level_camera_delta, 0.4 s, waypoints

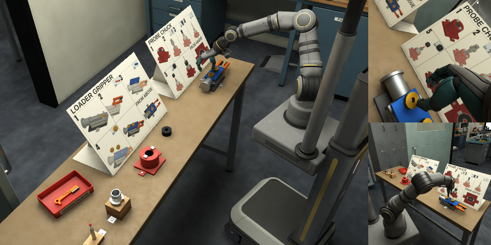R 111 965 1445, 0 100 0, -99 0 15, 39, tips 12 14 104, 18 65 105, 3 65 106. Base. Camera 1048, 0 67 74, 100 -1 0

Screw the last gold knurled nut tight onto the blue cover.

R523513486499466500501t501500500i500500500m500500500 B500500500
